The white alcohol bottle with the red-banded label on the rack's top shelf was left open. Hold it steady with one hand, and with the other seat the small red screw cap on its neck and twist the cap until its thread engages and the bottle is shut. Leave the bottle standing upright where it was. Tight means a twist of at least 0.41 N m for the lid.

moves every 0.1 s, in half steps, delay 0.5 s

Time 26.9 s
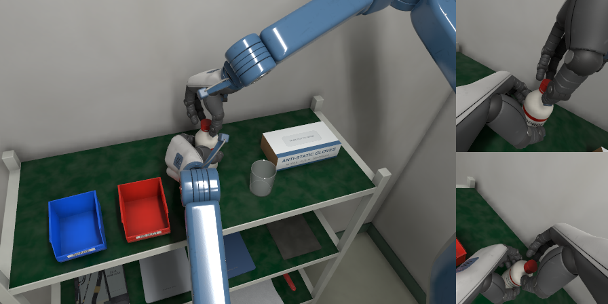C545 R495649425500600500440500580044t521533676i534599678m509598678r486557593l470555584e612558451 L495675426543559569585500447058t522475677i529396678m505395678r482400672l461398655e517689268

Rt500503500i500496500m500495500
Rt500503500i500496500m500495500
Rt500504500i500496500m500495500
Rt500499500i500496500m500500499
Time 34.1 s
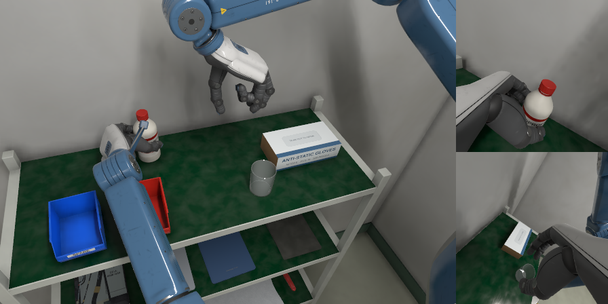C545 R514628419500600500596500527060t521525677i534607678m509607678r486557594l469556585e592548431 L450675435543559569585500447058t522474677i530396678m506395678r483400673l461398655e507667283

hold
Lt500499500i500499500m500499500r500498500l500498500
Lt500499500m500499500r500498500l500498500
Lt500502500i500496500m500496500r500496500l500495500
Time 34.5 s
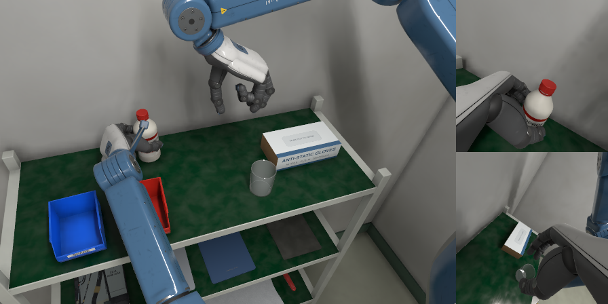C545 R514628419500600500596500527060t521525677i534607678m509607678r486557594l469556585e592548431 L450675435543559569585501447060t522476677i529395678m506394678r482400673l461398655e507667283

Lt500505500i500492500m500493500r500490500l500489500
Lt499509499i500490499m500491499r500485500l501488500
L502496495t499509500i500490500m500490500r500485500l500485500
L499490489t500509500i500490500m500490500r500487500l500487499
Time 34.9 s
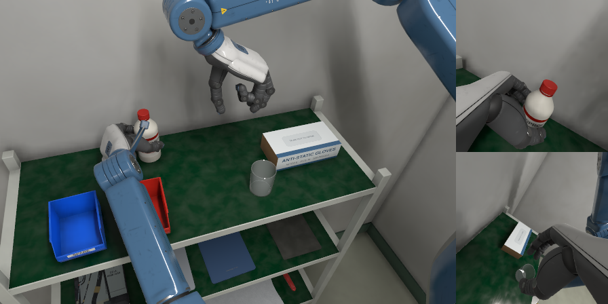C545 R514628419500600500596500527060t521525677i534607678m509607678r486557594l469556585e592548431 L450675435543559569585501447064t522478677i530393678m506392678r482398673l461396655e507667283

L493482479t500509500i500490500m500490500r500489500l500490499
L484470468t500509500i500490500m500490500r500490499l500492498
L477460455l500494498
L470450441
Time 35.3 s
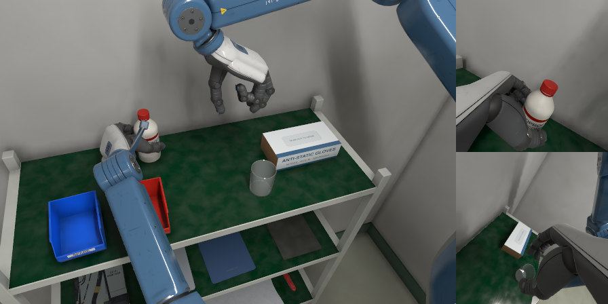C545 R514628419500600500596500527060t521525677i534607678m509607678r486557594l469556585e592548431 L450675434543559569585500447083t521486677i530382678m506382678r482382673l461380656e507667283

L467446436r500499500
L470452441
L477464455
L488478475
